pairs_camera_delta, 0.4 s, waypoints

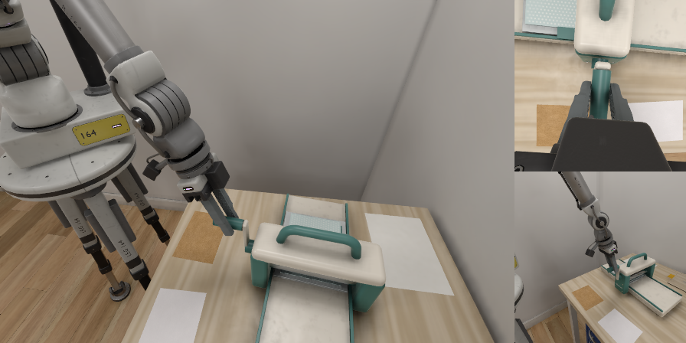R -52 100 476, 34 77 53, -24 62 -75, 22. Camera 550, -1 -76 -65

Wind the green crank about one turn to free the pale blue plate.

position x=+13 y=-10 z=+64 rotation rx=+0.9 ry=-0.1 rz=-0.1 grip=-3
